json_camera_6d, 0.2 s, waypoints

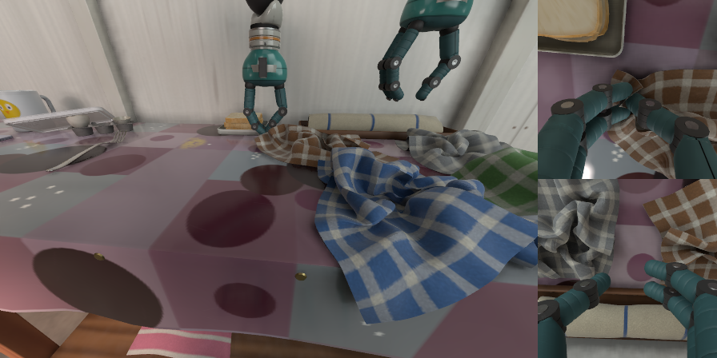R 252 -159 322, 1 88 47, -100 0 1, 31, tips 0 -25 145, 12 24 146, -12 23 146. L -9 -118 414, -1 88 48, 100 4 -6, 0, tips 0 7 145, 12 -3 146, -12 -4 146. Base. Head 6 29. Camera 925, 0 -88 -48
{"right": {"position": [0.252, -0.159, 0.322], "rotation": [-0.011, 0.475, -0.880, -1.000, 0.002, 0.014], "gripper": 0.031, "thumb": [0.000, -0.025, 0.145], "index": [0.012, 0.024, 0.146], "middle": [-0.012, 0.023, 0.146]}, "left": {"position": [-0.009, -0.118, 0.414], "rotation": [0.071, -0.478, 0.875, 0.997, 0.040, -0.059], "gripper": 0.000, "thumb": [0.000, 0.007, 0.145], "index": [0.012, -0.003, 0.146], "middle": [-0.012, -0.004, 0.146]}, "base": [0.000, 0.000, 0.000], "head": [0.101, 0.499]}

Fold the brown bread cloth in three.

{"right": {"position": [0.232, -0.155, 0.334], "rotation": [-0.091, 0.471, -0.877, -0.996, -0.036, 0.084], "gripper": 0.032, "thumb": [0.000, -0.025, 0.145], "index": [0.012, 0.023, 0.146], "middle": [-0.012, 0.023, 0.146]}, "left": {"position": [-0.043, -0.119, 0.417], "rotation": [0.097, -0.477, 0.874, 0.995, 0.052, -0.082], "gripper": 0.000, "thumb": [0.000, -0.026, 0.122], "index": [0.012, 0.022, 0.131], "middle": [-0.012, 0.021, 0.131]}, "base": [0.000, 0.000, 0.000], "head": [0.102, 0.499]}
